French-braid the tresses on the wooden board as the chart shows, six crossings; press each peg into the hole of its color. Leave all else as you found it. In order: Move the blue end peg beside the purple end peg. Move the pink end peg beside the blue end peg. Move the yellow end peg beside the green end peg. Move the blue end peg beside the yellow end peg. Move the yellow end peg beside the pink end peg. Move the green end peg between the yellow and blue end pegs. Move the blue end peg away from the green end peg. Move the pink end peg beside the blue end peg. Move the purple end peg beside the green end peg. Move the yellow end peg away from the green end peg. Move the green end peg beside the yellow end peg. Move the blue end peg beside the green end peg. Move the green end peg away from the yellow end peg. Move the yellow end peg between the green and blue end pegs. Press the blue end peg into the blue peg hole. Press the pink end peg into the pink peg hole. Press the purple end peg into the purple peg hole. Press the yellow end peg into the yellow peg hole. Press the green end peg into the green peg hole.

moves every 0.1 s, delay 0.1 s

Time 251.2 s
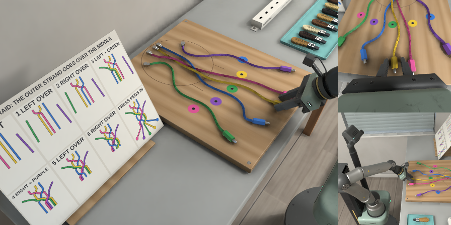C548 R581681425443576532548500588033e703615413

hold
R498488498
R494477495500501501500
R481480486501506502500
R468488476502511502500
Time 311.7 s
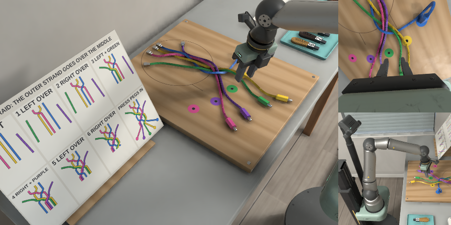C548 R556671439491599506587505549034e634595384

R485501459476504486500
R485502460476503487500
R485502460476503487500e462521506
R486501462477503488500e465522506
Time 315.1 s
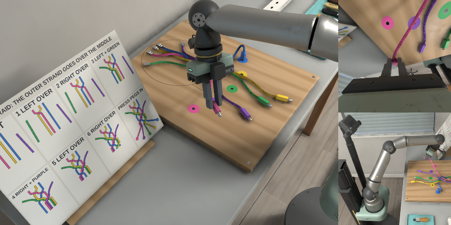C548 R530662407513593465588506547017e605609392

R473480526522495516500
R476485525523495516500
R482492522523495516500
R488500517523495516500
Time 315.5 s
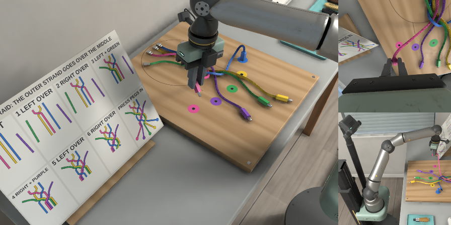C548 R518653418491600498582509556017e607609388

R494510512523495516500
R500516507523494516500
R504522503524495515500e536490468
R507527500523495515500e530497463
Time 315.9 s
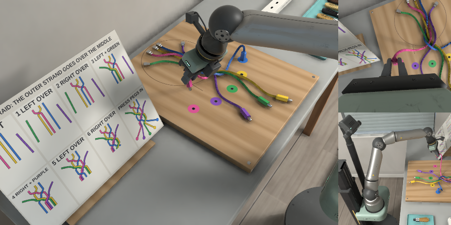C548 R515656424466590529575507565017e620602378

R508528497519495513500
R510526497514497510500
R509524496508499505500
R507519495
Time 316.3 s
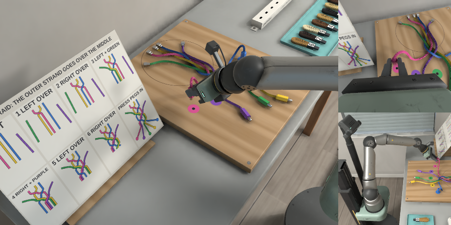C548 R518667423448569550570501571017e630603363

R504511498
R502504499
hold
hold
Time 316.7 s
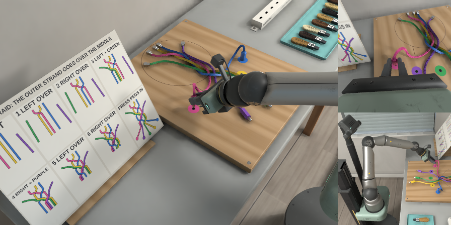C548 R520672422447568551570500571017e630605359

R500504500
R500508501
R500508501
R500507500
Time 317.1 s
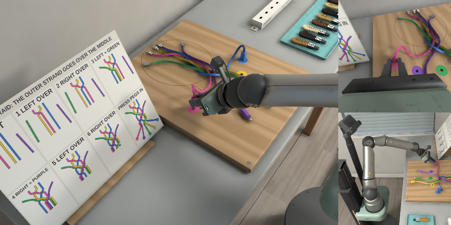C548 R520675422448568551570500571017e629605358

hold
hold
hold
R501505500
R501508500
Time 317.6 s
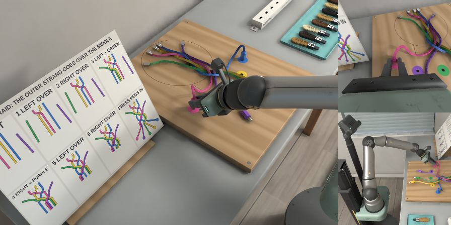C548 R519675422447567552570500571017e629606358

R500509500
R500510500
hold
hold
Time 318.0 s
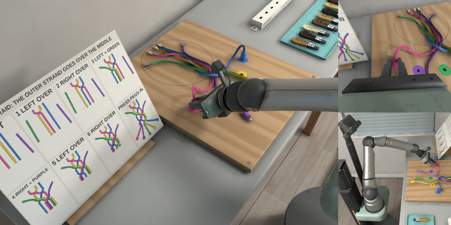C548 R519678422447567552570500571017e628607357

hold
R500503500
R500501500499500499513
hold
hold
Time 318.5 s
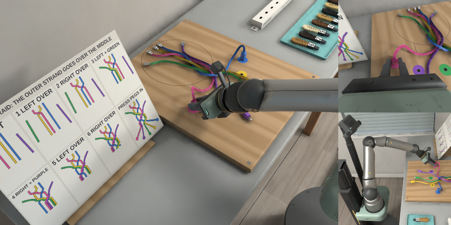C548 R519678422447567552570500571030e628607357

hold
R502499499
R508495494
R514490489499500499504
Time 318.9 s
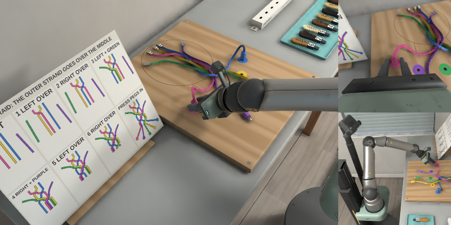C548 R520678422447568551570500571030e628606358

R517490490495501496500
R518493494489503492500
R517495497484504488500
R517495498481505486500
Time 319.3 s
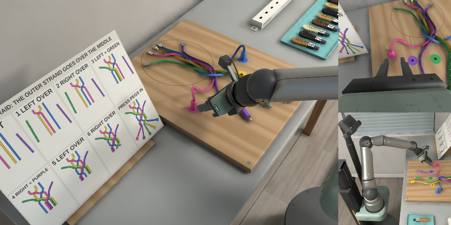C548 R528674418455578544572503569034e635601362

R517496499479506485500
R517496499478505485500
R517497499478505485500
R518497499479505484500
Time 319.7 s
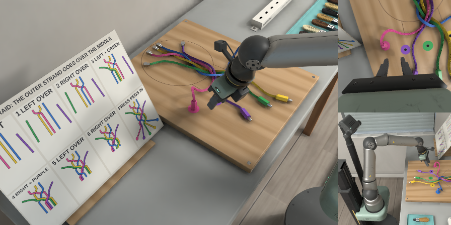C548 R535672417476595519578507562034e634596377

R518498499479505484500
R518499499478505485500
R519499499478505485500e476509512
R520500499479505485500
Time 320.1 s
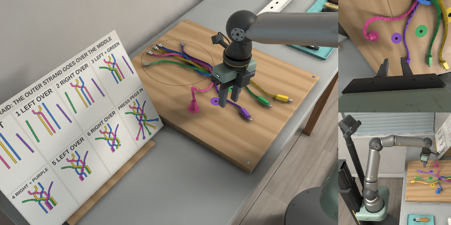C548 R544671417499599488585507553034e626598385

R520501499479506484500
R520501501479506484500
R518502500480505486500
R516501500482504488500
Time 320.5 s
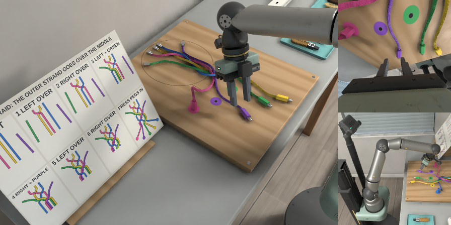C548 R552671416519588457590502544034e616602391

R509501500489502493500
hold
R501500500500500499500
hold
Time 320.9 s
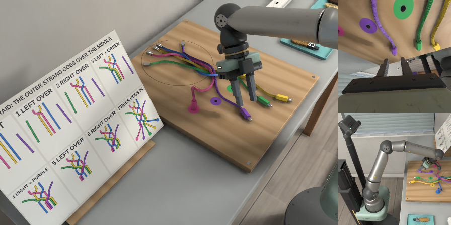C548 R556671416524580445591501541034e612604395

R500502500499500500500
R500511500495501498500
R500521500491501495500
R499523500493500496500e486510511
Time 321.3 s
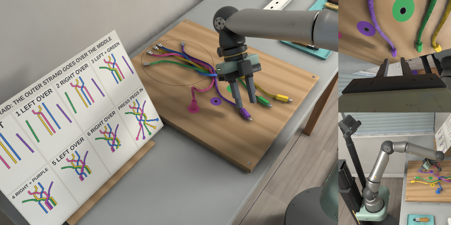C548 R556674416526576441591500541034e610606396

R500518500
R501510500
hold
hold
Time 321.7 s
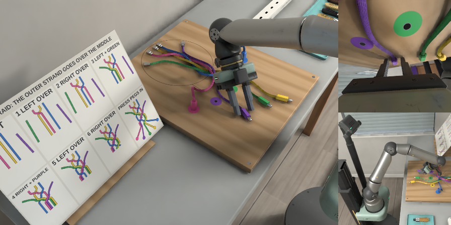C548 R556681416528573438591500541034e606609398

R500500500500500500466
hold
hold
hold
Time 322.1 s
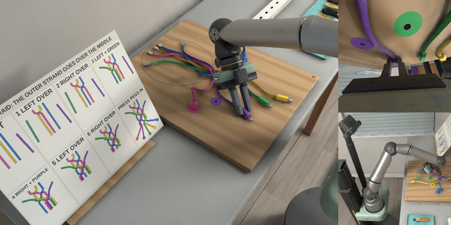C548 R556681416528573438591500541017e606609398

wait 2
R498491502509499506500
R495482504518497511500
R493477506522496514500
R488479507522496514500
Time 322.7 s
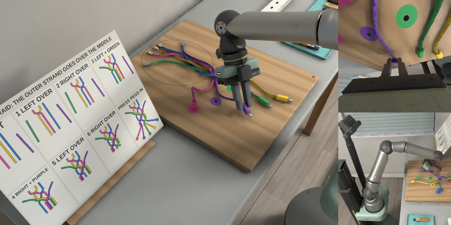C548 R554676417521586453590502544017e612604396

R486481508523496515500
R484486508523497515500
R487492507523497515500
R490497507524496515500
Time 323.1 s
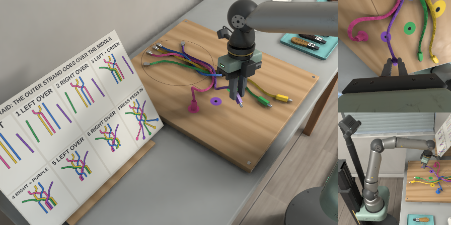C548 R548668421502599486587506550017e626597391

R491498507524496515500e533489495
R491499507523496515500e531491497
R491500507523496515500
R491499507524496515500
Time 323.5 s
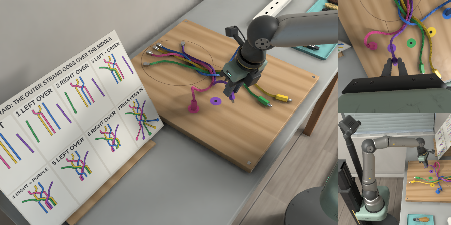C548 R544668424479596521582505557017e640592389

R490499506524496515500
R490499505523496514500
R490502505519497512500
R491506505515498510500
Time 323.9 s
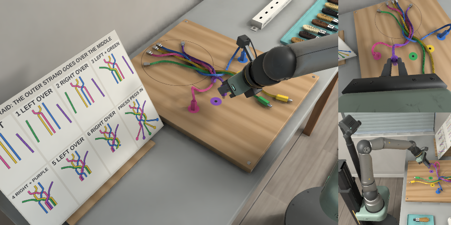C548 R540667427458576549577502563017e648591388

R492511506509499506500
R494514506
R497510505
hold
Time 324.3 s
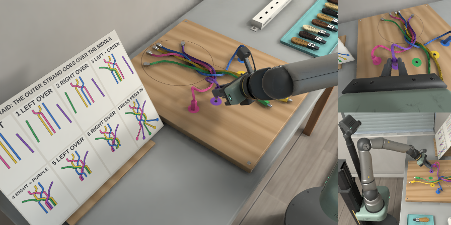C548 R536672429452567557576500564017e644593378

hold
hold
R501504500
R501508499
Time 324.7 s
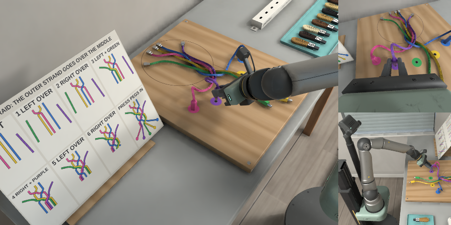C548 R536672429452567556576500565017e644593378

R500508499
R500507500
hold
hold
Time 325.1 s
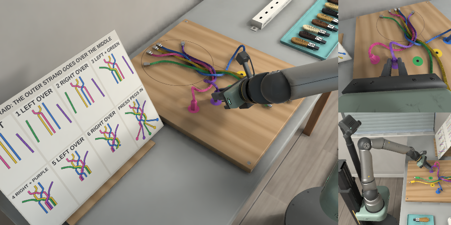C548 R536675429452567557576500564017e642594375

hold
hold
R501505500
R501508500
R500509499
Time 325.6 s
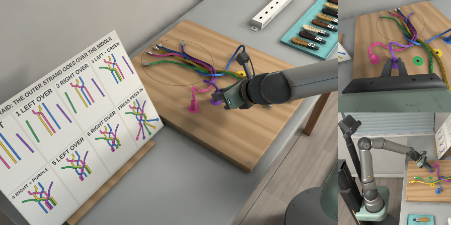C548 R536676429452567557576500564017e642595375

R500509499
R500508500
R501505500499499499500
hold
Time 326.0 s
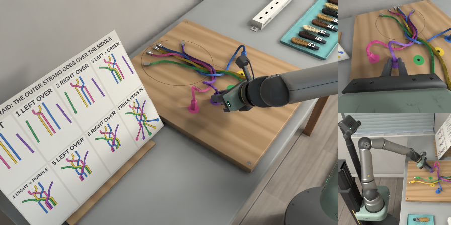C548 R536678429452566557577500564017e641596373

hold
hold
R501503499
R501501499499500499513
hold
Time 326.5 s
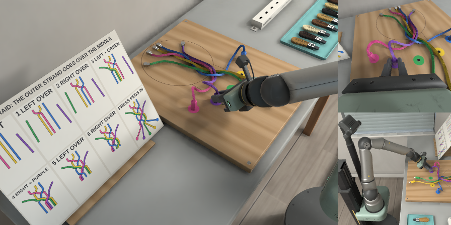C548 R536678429451567557576500565017e641595373

hold
hold
R501499499
R507494494
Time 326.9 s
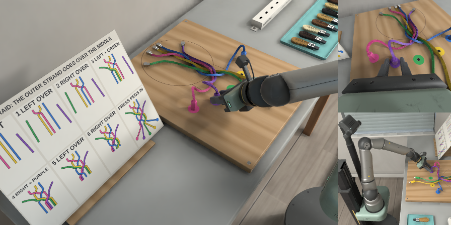C548 R537678429452567556576500565030e641595374

R514490489500500499504
R518490490496498494500
R520493494491496487500
R523494500488495482500
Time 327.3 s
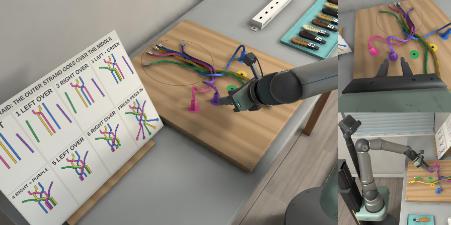C548 R543674425455573552574498567034e649592381

R524495502486494480500
R524496503485494479500
R524496502485493478500
R524497502485493478500
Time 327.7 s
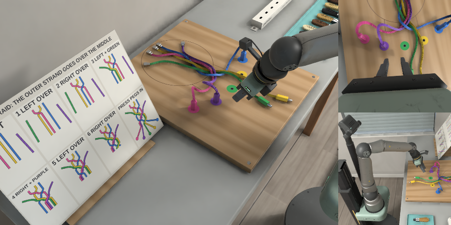C548 R554672426477592531566492574034e653589398

R524497503484493478500
R525498503484493478500
R526499504484493478500
R527500504484493478500
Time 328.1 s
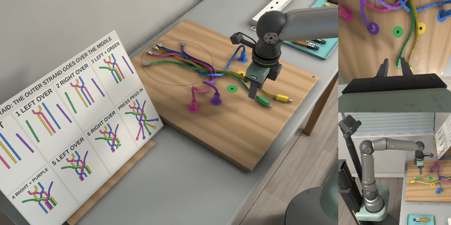C548 R565671427506600507555490583034e645591392

R528500504485493478500e465511491
R530501506485494478500e466512495
R530501506485494479500e467513500
R526501506486494480500
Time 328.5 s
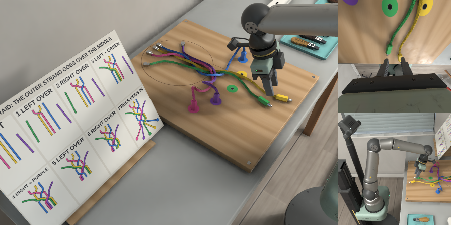C548 R577671429538592487543495590034e631595389

R521500504489495483500
R512501503493497490500
hold
R500500500
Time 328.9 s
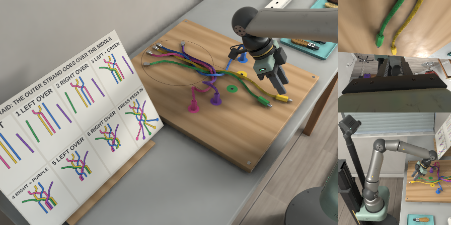C548 R585671430556580477537500593034e621599390

hold
R500502500500500499500
R500512500499500495500
R499521500497501491500
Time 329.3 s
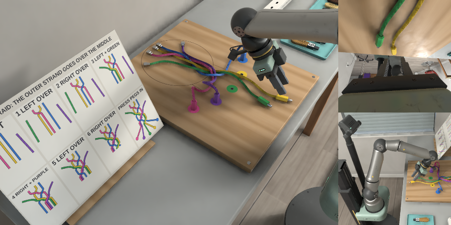C548 R585672430557579477537500593034e620600390

R498522500498501493500
R500518500
R501510500
hold
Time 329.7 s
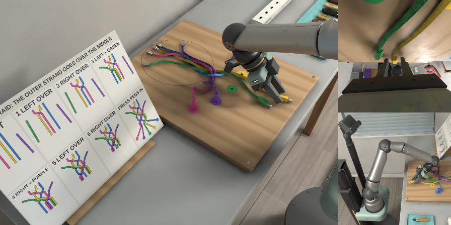C548 R585680430563573475538499593034e612605390

hold
R500500500500500500466
hold
hold
hold
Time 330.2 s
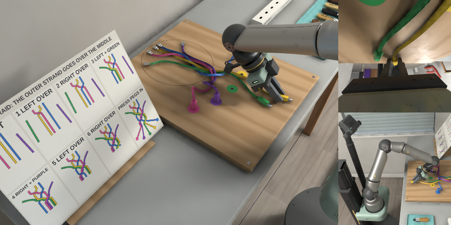C548 R585681430563573475538499593017e611605390

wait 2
R497491502506503508500
R493482505512506517500e536479496
R491478510515507521500
R486480515516507521500
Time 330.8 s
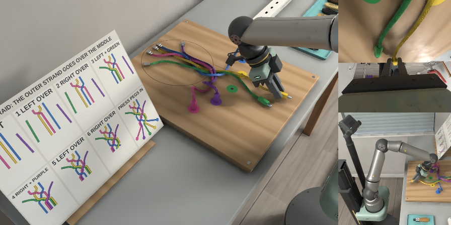C548 R583677432552583479542496591017e619601389

R484483518517507521500
R483488518517507522500
R485493517517507522500
R487496516517508522500
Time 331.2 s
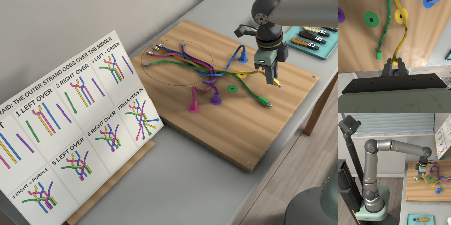C548 R577669439521598499554489583017e639592392

R486498516517508522500
R485499517516507522500
R484499516516507522500
R485497516517507522500
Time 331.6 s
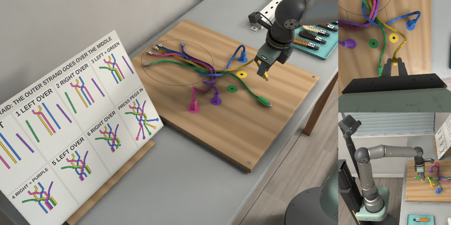C548 R570668446490597524568489573017e662589412

R486497516518507523500
R487498516517508522500
R488501514515507519500
R489506513512505515500
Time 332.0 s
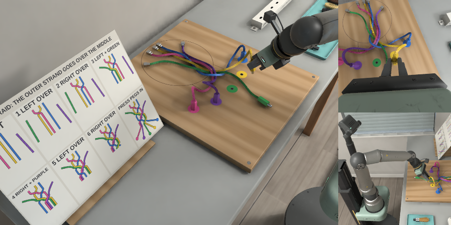C548 R564667453464579549578497562017e670590415

R492511511507502508500
R494515508
R497510505
hold
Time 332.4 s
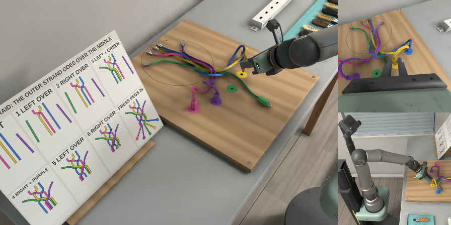C548 R560672458456567559581501559017e664589409

hold
hold
hold
R500504500
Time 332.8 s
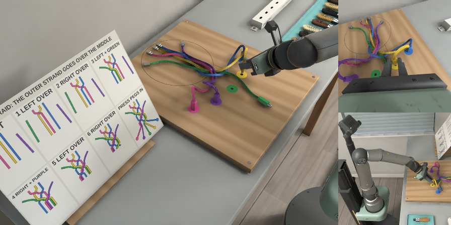C548 R560672459456567559581501559017e663589408

R500508500
R500509500
R500507499
R500504499
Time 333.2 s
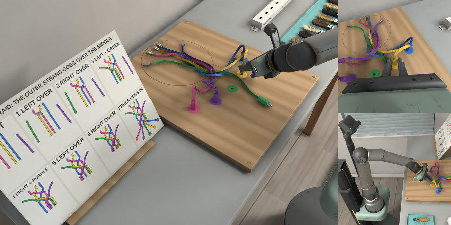C548 R560675459456567560581501559017e661589407

hold
hold
R500505499
R500508499
